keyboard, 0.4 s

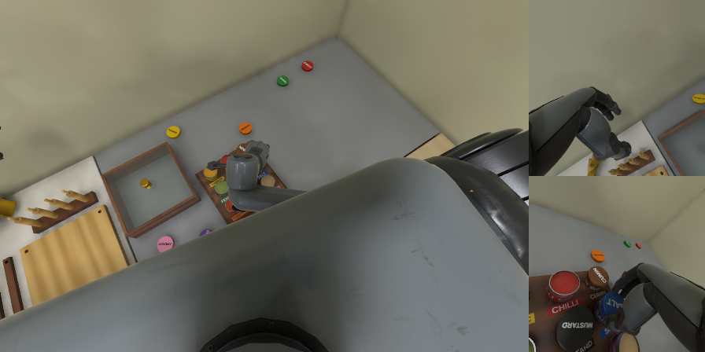R -31 674 310, 3 100 2, 30 -3 95, 42, tips 17 16 124, 26 75 125, 6 75 125, -13 42 57. L -533 380 222, 1 100 1, 56 1 -83, 53, tips 17 -12 124, 27 -81 125, 6 -81 125, -13 -41 66. Base. Head -23 69. Camera 749, 0 93 36, 100 0 0

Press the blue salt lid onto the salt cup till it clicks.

R> f13 x15 L> x1
